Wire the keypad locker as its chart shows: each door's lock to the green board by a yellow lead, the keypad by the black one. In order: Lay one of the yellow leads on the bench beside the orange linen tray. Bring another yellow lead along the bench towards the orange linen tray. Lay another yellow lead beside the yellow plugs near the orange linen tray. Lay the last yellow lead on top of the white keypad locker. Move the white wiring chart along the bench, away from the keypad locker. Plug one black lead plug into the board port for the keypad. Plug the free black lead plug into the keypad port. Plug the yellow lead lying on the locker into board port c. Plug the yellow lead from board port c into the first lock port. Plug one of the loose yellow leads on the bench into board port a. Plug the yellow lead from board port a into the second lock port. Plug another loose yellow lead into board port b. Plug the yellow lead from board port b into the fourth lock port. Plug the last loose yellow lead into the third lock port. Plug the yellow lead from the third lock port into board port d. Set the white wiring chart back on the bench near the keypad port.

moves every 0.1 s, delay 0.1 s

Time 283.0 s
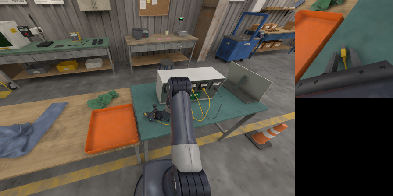C545 R496688384433558546557500582033e537572338 E500545

R500505500
R500499499
hold
hold
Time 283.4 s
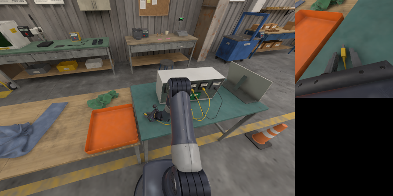C545 R495688384432557546557500582033e537573339 E500545

hold
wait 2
R501499500500500500467
hold
hold
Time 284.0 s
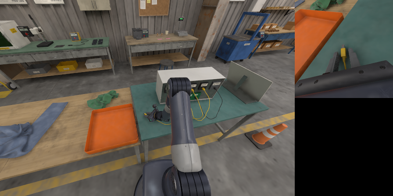C545 R496688384433558546557500582024e537572338 E500545

R500499499
hold
hold
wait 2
R501499499501500501521
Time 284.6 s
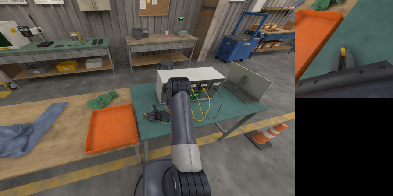C545 R495688384433558546557500582012e537572338 E500545

hold
R501500499500500500500
R500500499
hold
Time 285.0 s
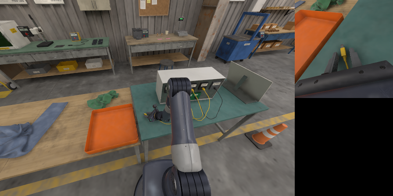C545 R496688384432557547557500582033e537573339 E500545

hold
R501498500
R503494503
R505491505
R505492505
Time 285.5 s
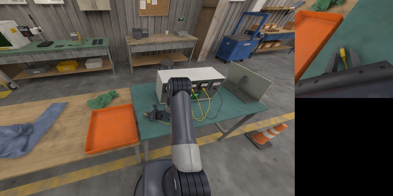C545 R496687385432557547557500582033e538572338 E500545

R504495504
R504497504
R504497504
R504497504
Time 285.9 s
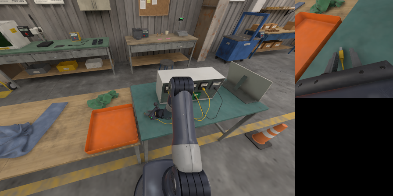C545 R498685388432557546557500582033e539571337 E500545

R504497504
R503498503
R503498503
R503498502
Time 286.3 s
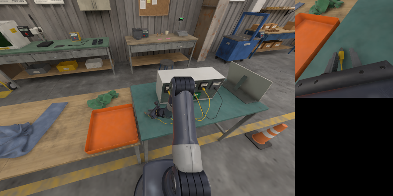C545 R499684389432557546557500582033e540570337 E500545

R502496500500500500509
R499493496
R497492492500500500513
R496495491
